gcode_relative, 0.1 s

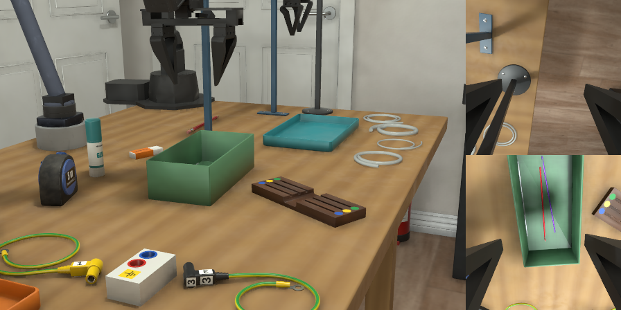R 346 -172 169, 0 -1 -100, 100 -9 0, 66. L 395 471 198, 0 6 -100, 8 99 6, 66. Camera 642 -1017 299, -26 93 -27, 96 27 -2

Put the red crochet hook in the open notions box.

M2
